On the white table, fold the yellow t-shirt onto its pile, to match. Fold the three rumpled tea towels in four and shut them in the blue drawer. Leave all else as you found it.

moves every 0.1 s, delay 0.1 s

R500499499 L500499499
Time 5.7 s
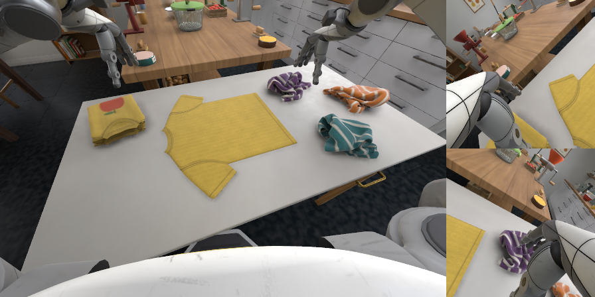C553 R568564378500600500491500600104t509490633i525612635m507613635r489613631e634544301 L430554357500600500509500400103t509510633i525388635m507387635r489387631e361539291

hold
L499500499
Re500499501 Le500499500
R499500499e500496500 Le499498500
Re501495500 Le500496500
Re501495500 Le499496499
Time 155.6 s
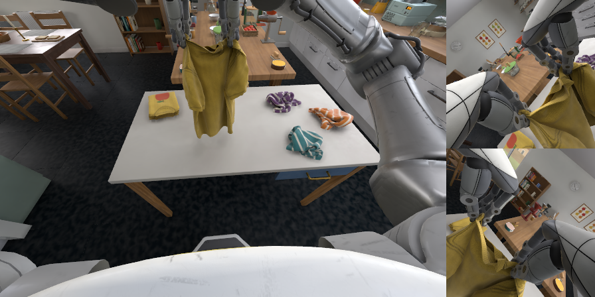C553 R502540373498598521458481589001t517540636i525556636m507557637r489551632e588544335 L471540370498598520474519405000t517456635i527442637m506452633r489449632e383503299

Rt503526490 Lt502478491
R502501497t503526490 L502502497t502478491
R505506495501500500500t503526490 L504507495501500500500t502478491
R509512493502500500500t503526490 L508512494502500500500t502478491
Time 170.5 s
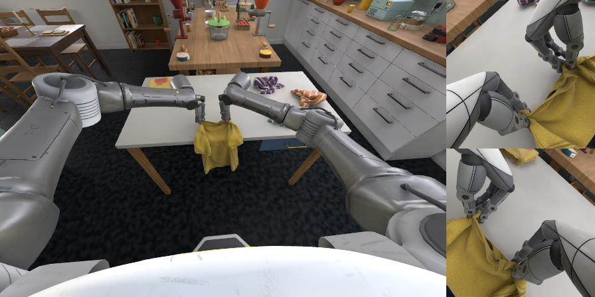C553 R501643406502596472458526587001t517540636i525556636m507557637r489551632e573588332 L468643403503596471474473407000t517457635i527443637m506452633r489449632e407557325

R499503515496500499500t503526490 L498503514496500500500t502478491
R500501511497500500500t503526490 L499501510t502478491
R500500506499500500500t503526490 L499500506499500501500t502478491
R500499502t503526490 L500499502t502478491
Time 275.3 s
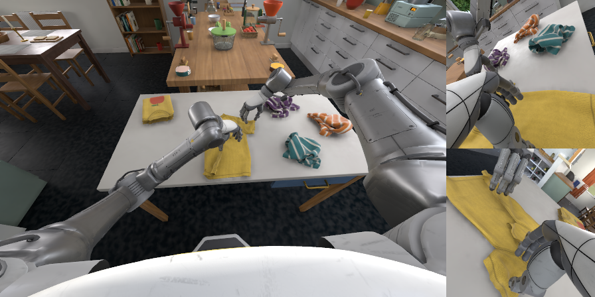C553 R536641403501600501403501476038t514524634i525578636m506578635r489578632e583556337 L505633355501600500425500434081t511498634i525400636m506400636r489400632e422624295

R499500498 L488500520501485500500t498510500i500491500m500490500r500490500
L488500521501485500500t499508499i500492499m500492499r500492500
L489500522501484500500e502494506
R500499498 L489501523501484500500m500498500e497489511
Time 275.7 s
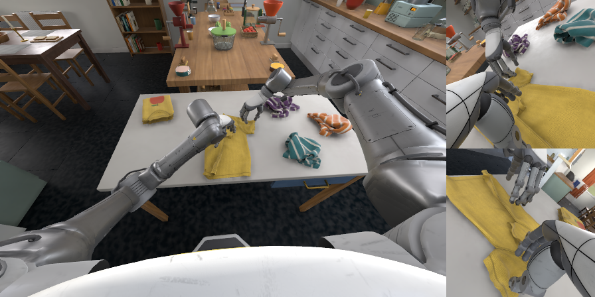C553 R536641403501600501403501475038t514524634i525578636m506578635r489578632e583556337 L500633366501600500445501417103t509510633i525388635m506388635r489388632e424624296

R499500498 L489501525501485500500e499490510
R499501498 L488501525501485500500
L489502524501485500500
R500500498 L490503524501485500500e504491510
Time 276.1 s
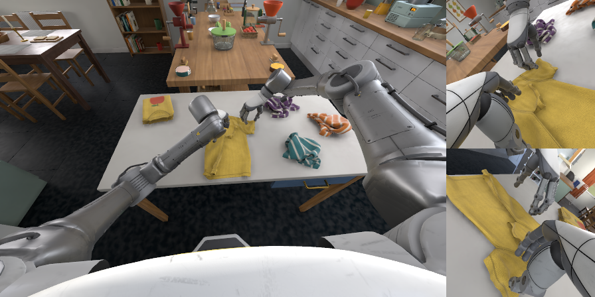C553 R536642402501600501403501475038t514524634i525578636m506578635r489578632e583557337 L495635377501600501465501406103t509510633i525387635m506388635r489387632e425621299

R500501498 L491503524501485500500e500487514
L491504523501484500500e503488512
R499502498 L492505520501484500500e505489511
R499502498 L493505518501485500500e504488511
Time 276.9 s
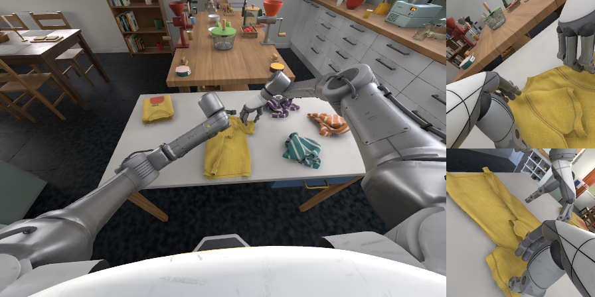C553 R536645402501600501403501476038t514524634i525578636m506578635r489578632e582559337 L490640393500600502506502400103t509510633i525387635m506388635r489387632e428613307

R499514498 L496523505e501503498
R499512498 L498519502
R499506498 L499511500
hold
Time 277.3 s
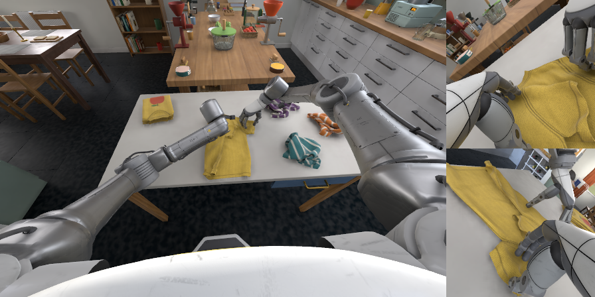C553 R536651402500600500403501475038t514524634i525578636m506578635r489578632e580565337 L489650395500600502507502400103t509510633i525387635m506388635r489387632e428614307

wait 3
R500499498
L499498499
hold
hold
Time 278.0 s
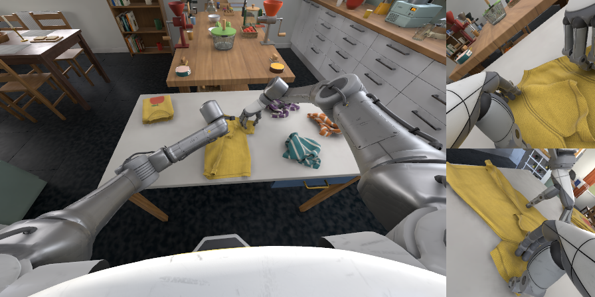C553 R536651402501600501403501475038t514524634i525578636m506578635r489578632e580565337 L489649396500600502507502400103t509510633i525387635m506388635r489387632e428614307

hold
R499499498
R499501498
R499502498
R499503498
R500503498
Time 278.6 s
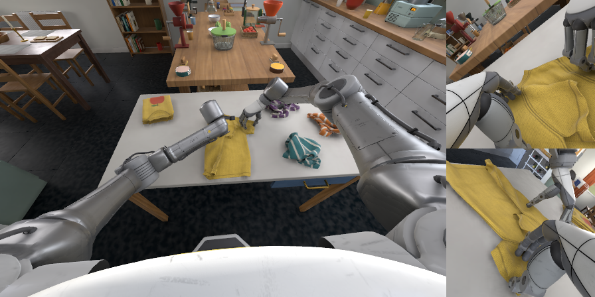C553 R536652403500600501403501475038t514524634i525578635m506578635r489578632e579565337 L489649396500600502507502400103t509510633i525387635m506388635r489387632e428614307

R500503498
R499503498t500501500r500497500
Rt501508499i500496500m500498500r500494500
R498503497t501515497i499492499m500496499
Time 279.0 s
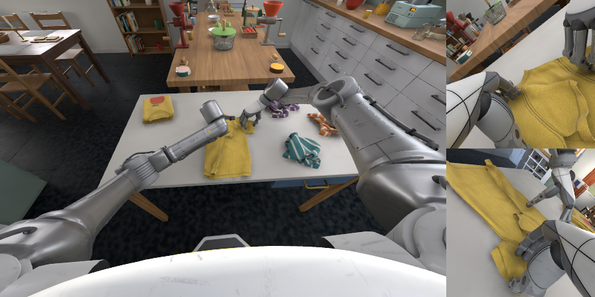C553 R536652403500600501403500476037t514524634i525577635m506578635r489577632e579566337 L489649396500600502507502400103t509510633i525387635m506388635r489387632e428614307

R497502497t502520495i499490498m500495499
Rt501516496i499490498m500495499r500498500
R498502498t500510497i500493498m500496499r500497500
R498501497t499505499i500495499m500497500r500497500
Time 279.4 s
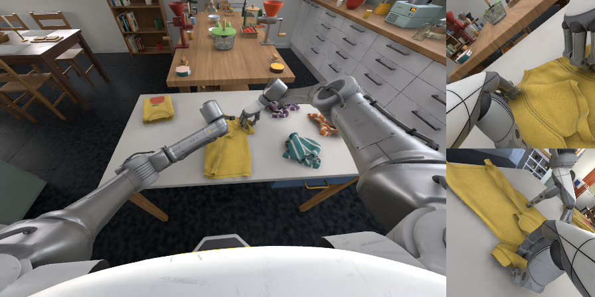C553 R535652403500600500403500476010t518544630i524568634m506572634r489572631e579566337 L489649396500600502507502400103t509510633i525387635m506388635r489387632e428614307

R498501497t499503499i500496499m500497500r500496500
R498501497t499503500i500496500
R498501497t499504499m500497500r500497500
R498502497t499504499i499496500
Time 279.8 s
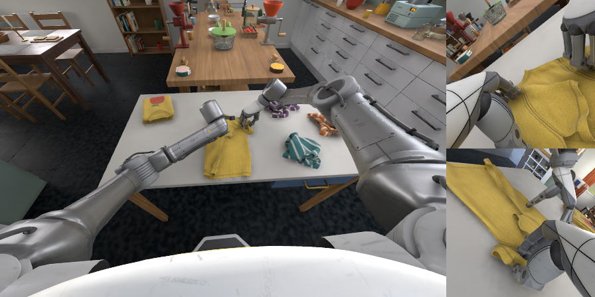C553 R534652402500600501403500476004t518546630i524564633m506568633r489568632e579566337 L489649396500600502507502400103t509510633i525387635m506388635r489387632e428614307

R498502497t499505498i499496499m500497500r500497500
R497502497t499506498
R497502497t500507498i500496499m500498500
R497502497t500507498m500498500
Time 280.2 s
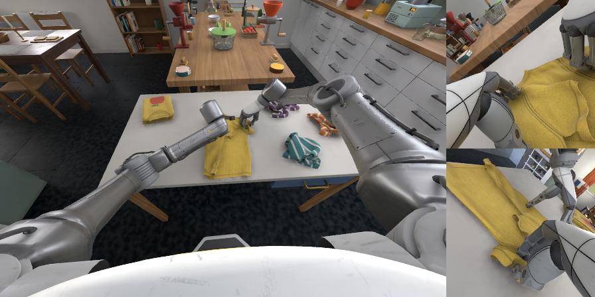C553 R533652402500600501403500476003t518545631i524563633m506565633r489565632e579566337 L489649396500600502507502400103t509510633i525387635m506388635r489387632e428614307

R497502497t500507497r500499500
Rt500508497i500496499m500498500
Rt500508497r500499500
Rt500508497
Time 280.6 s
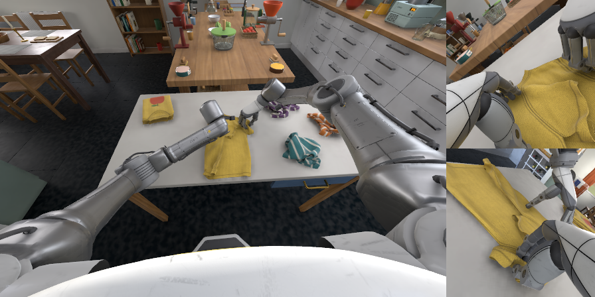C553 R533652402500600501403500476002t518545631i524562633m506564633r489563631e579565337 L489649396500600502507502400103t509510633i525387635m506388635r489387632e428614307

Rt500509497i499496499r500499500
Rt500509497
Rt500509497
Rt500509497i499495499m500498500
Rt500509497r500499500 L499501499
Rt500510497 L499504499499499500500
Rt500510496i500494498m500497499 L499505500
Rt500510496 L500502500
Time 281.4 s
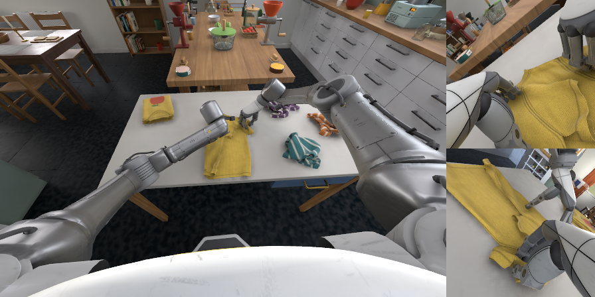C553 R533652402500600501403500476002t518545632i524562634m506564634r489562631e579565337 L489650396500600502508502400103t509510633i525387635m506388635r489387632e428614307

Rt500511496r500499500
R499503497t500511496
Rt500511496 L499499499
Rt500511496
Rt500511496 L499500499
Rt500511496
Rt500511496
Rt500511496 L497500499
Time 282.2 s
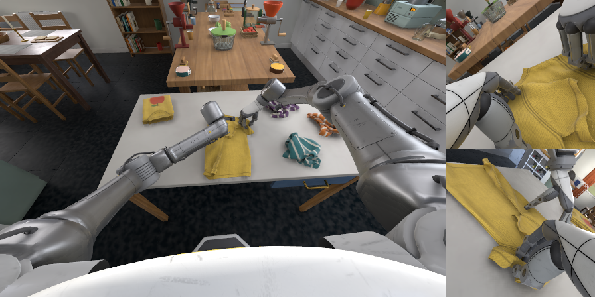C553 R533652402500600501403500476002t518545632i525561634m506563634r489561631e579565337 L489651396500600501508501400103t509510633i525387635m506388635r489387632e428614307

Rt500511496 L493500499
Rt500511496 L490500499
Rt500511496 L489500498
Rt500511496 L489500498
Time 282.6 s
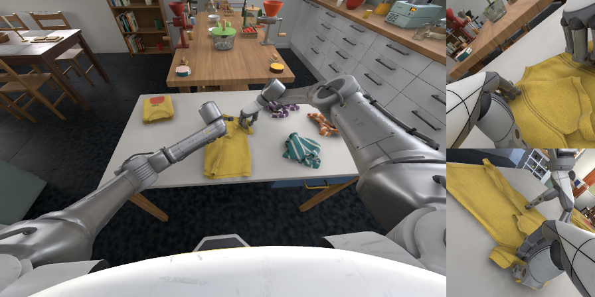C553 R533652402500600501403500476002t518545632i525561634m506563634r489561631e579565337 L486651396500600501508501400103t509510633i525387635m506388635r489387632e426615306

Rt500511496 L488500498
Rt500511496 L488500499
Rt500511496 L489500499
Rt500511496 L489500498
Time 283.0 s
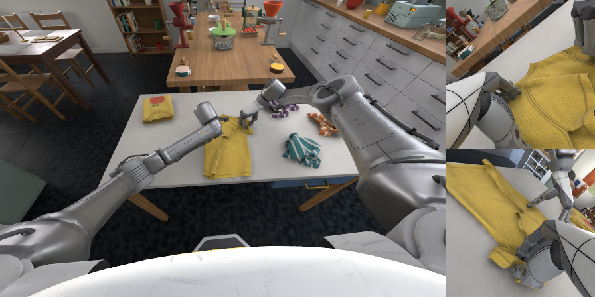C553 R533652402500600501403500476002t518545632i525561634m506563634r489561631e579565337 L481652395500600501508501400103t509510633i525387635m507388635r489387632e422615305

Rt500511496 L489500498
Rt500511496 L491500499
Rt500511496
Rt500511496 L499500499t500499500m500499499
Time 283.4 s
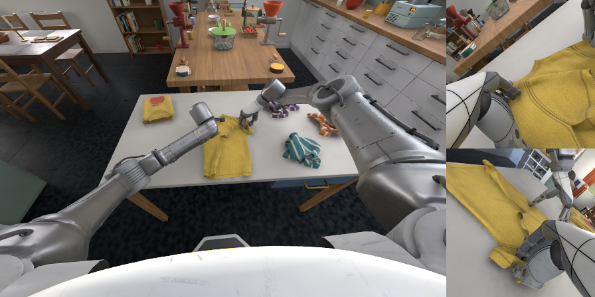C553 R533652402500600501403500476002t518545632i525561634m506563634r489561631e579565337 L477652395500600501508501400103t509511633i525387635m507388635r489387632e420616304

Rt500511496
Rt500511496 L499500499
Rt500511496
Rt500511496 L500497499
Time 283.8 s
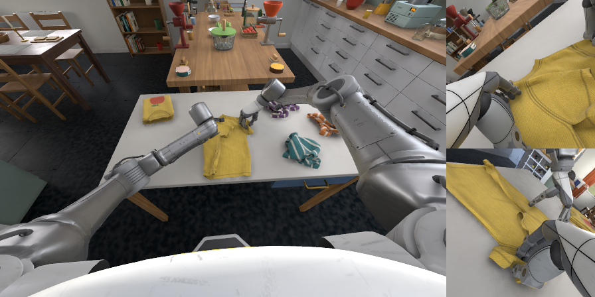C553 R533652402500600501403500476002t518545632i525561634m506563634r489561631e579565337 L477652395500600501508501400103t509510633i525387635m507387635r489387632e420616304

Rt500511496 L500493499m499500501
Rt500511496 L502491499
Rt500511496 L506492499
Rt500511496 L511495499500501499500m500501500
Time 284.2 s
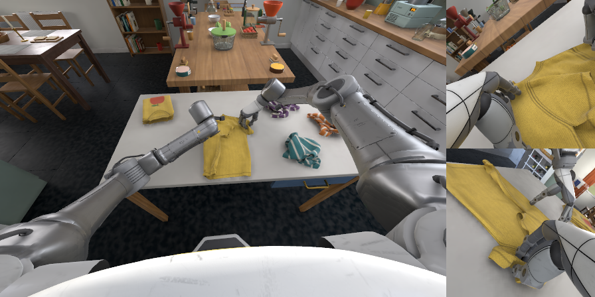C553 R533652402500600501403500476002t518545632i525561634m506563634r489561631e579565337 L479649395500600501508501400103t509510633i525387635m506387635r489387632e421615305

Rt500511496 L515498500
Rt500511496 L515500501
Rt500511496 L511503500
Rt500511496 L506505499
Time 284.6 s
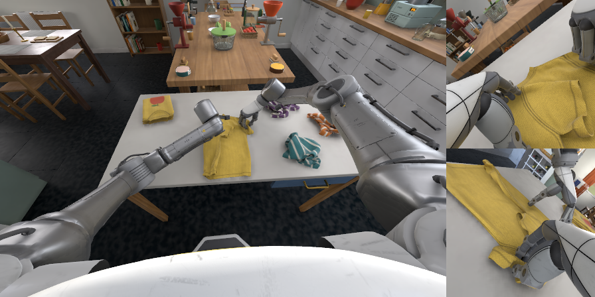C553 R533652402500600501403500476002t518545632i525561634m506563634r489561631e578565337 L485649395501600501507501400103t509510633i525387635m506387635r489387632e425615306

Rt500511496 L501507499
Rt500511496 L500506500
Rt500511496 L500503500501500500500
Rt500511496
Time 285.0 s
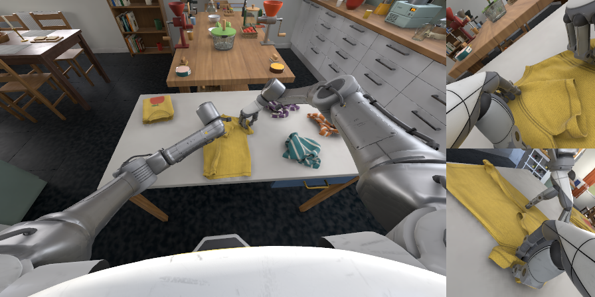C553 R533652402500600501403500476001t518545632i525561634m506563634r489561631e579565337 L485652395501600502507502400103t509510633i525387635m506388635r489387632e426615305

Rt500511496
Rt500511496
Rt500511496 Lt500501500m501499500
Rt500511496
Rt500511496
Rt500511496 Lt500499500
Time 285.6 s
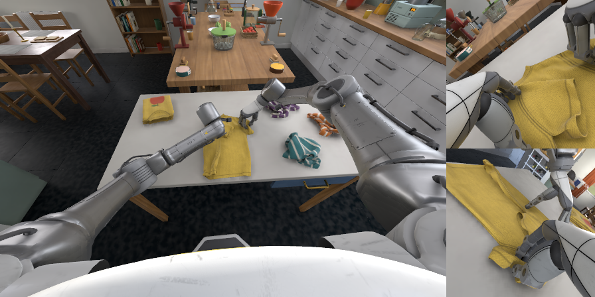C553 R533652402500600501403500476001t518545632i525561634m506563634r489561631e578565337 L485652395500600502507502400103t509511633i525387635m507387635r489387632e426616305

Rt500511496
Rt500511496
Rt500511496
Rt500511496
Rt500511496
Rt500511496 Lt500499500
Rt500511496 Lt500498500
Rt500511496
Rt500511496 L496499499t500497500m499500500
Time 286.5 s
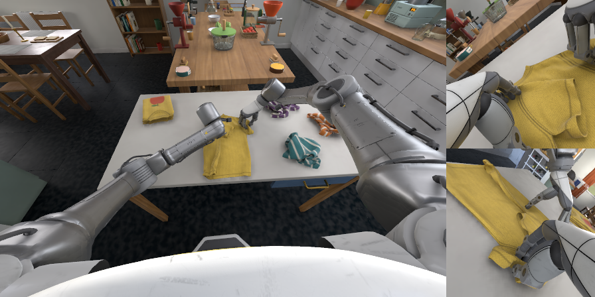C553 R533652402500600501403500476001t518545632i525561634m506563634r489561631e578565337 L485652395500600502507502400103t509510633i525387635m507387635r489387632e426616305

Rt500511496 L492499499t501496500
Rt500511496 L489500499m499501500
Rt500511496 L488500499
Rt500511496 L489500498
